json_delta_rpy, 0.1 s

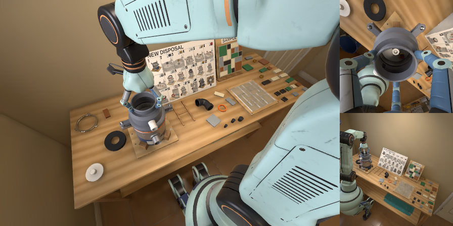R 352 140 266, 0 1 -100, 28 -96 -1, 87, tips 0 -53 147, 44 25 146, -44 25 147. Base. Camera 42 180 637, 50 -23 -83, -42 -91 0

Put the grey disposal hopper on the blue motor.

{"arm": {"grip": 0.64, "thumb": {"thumb_x": 0.0, "thumb_y": -2.9, "thumb_z": 0.1}, "index": {"index_x": 1.9, "index_y": 1.2, "index_z": -0.4}, "middle": {"middle_x": -2.3, "middle_y": 1.2, "middle_z": 0.1}}}
